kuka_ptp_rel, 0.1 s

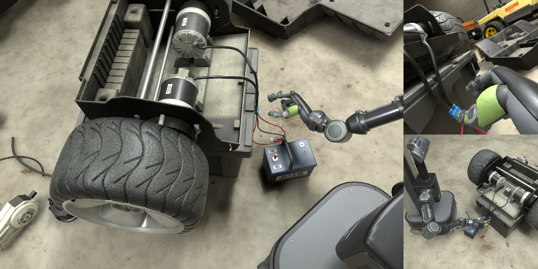R joints 91 77 46 121 -43 48 21, 515 -168 250, 67 66 -34, 72 -69 10, 37, tips 16 23 113, 26 77 114, 7 77 115, -12 46 64, -26 44 58. Torso joints 123. Camera 172 295 1119, 42 -23 -88, -63 -77 -10

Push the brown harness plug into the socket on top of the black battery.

PTP_REL {A1 0.69, A2 1.14, A3 -0.36, A4 -0.48, A5 -3.30, A6 -2.02, A7 -1.11}
